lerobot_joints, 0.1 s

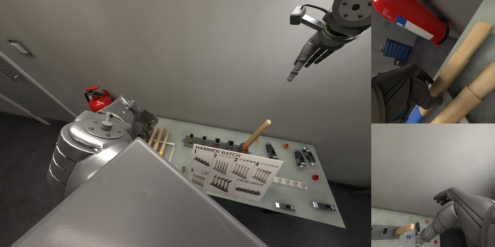R joints 117 16 -96 86 81 -81 71, 569 7 627, 0 0 -100, 100 0 0, 81, tips 13 -10 103, 18 89 104, 3 90 105, -11 90 102, -24 88 86. L joints 41 51 -113 45 87 -54 117, 252 544 29, -26 -27 -93, 44 -89 13, 17, tips 13 -18 104, 12 -59 105, 5 -37 61, -9 -34 54, -18 -33 49. Torso joints 895. Base. Head 39 55. Camera 110 47 834, 44 36 -82, 63 -78 0
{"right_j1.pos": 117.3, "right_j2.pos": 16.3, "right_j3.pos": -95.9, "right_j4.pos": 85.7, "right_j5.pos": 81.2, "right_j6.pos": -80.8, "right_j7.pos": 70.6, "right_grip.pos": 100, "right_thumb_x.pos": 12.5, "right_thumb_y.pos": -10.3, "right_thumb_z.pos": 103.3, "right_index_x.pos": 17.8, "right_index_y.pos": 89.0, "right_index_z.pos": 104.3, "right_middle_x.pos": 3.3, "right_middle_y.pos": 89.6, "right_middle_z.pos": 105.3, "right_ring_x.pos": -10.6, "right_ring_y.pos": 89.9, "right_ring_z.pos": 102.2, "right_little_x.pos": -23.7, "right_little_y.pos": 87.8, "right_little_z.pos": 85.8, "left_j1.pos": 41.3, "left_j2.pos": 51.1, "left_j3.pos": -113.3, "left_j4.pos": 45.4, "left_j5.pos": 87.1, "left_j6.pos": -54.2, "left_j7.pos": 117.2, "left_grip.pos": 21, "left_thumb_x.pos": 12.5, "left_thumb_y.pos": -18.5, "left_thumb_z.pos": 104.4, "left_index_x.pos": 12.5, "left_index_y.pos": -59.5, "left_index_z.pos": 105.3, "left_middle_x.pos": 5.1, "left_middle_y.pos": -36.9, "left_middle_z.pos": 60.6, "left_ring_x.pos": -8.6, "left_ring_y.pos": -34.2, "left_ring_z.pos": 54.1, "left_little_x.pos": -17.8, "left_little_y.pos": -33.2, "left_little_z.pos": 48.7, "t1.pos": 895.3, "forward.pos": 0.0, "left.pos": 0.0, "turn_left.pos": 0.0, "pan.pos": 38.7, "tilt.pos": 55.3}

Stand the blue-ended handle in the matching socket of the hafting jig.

{"right_j1.pos": 117.3, "right_j2.pos": 16.3, "right_j3.pos": -95.9, "right_j4.pos": 85.7, "right_j5.pos": 81.2, "right_j6.pos": -80.8, "right_j7.pos": 70.6, "right_grip.pos": 100, "right_thumb_x.pos": 12.5, "right_thumb_y.pos": -10.3, "right_thumb_z.pos": 103.3, "right_index_x.pos": 17.8, "right_index_y.pos": 89.0, "right_index_z.pos": 104.3, "right_middle_x.pos": 3.3, "right_middle_y.pos": 89.6, "right_middle_z.pos": 105.3, "right_ring_x.pos": -10.6, "right_ring_y.pos": 89.9, "right_ring_z.pos": 102.2, "right_little_x.pos": -23.7, "right_little_y.pos": 87.8, "right_little_z.pos": 85.8, "left_j1.pos": 41.6, "left_j2.pos": 51.6, "left_j3.pos": -113.5, "left_j4.pos": 46.5, "left_j5.pos": 86.7, "left_j6.pos": -54.3, "left_j7.pos": 117.8, "left_grip.pos": 3, "left_thumb_x.pos": 13.5, "left_thumb_y.pos": -33.5, "left_thumb_z.pos": 100.4, "left_index_x.pos": 14.5, "left_index_y.pos": -44.4, "left_index_z.pos": 101.3, "left_middle_x.pos": 5.1, "left_middle_y.pos": -36.9, "left_middle_z.pos": 57.6, "left_ring_x.pos": -8.6, "left_ring_y.pos": -34.2, "left_ring_z.pos": 52.1, "left_little_x.pos": -17.3, "left_little_y.pos": -33.2, "left_little_z.pos": 47.6, "t1.pos": 895.3, "forward.pos": 0.1, "left.pos": 0.0, "turn_left.pos": 0.0, "pan.pos": 38.7, "tilt.pos": 55.3}
